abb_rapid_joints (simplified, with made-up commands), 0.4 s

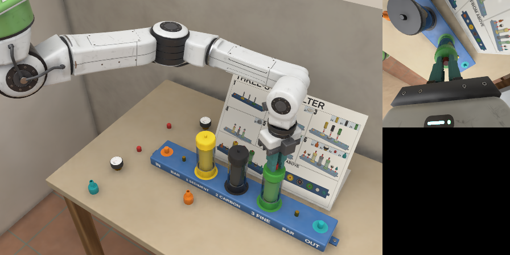R joints 29 81 92 63 -83 -84 35, 592 -536 199, 0 0 -100, 79 -61 0, 16. Torso joints 502. Base. Camera -144 -689 1002, 65 35 -68, 45 -89 -3
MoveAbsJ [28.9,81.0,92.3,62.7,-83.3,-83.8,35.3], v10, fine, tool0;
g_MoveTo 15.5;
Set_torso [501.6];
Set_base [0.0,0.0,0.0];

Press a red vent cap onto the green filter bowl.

MoveAbsJ [29.2,79.5,92.7,61.6,-82.2,-82.7,35.9], v30, fine, tool0;
g_MoveTo 7.4;
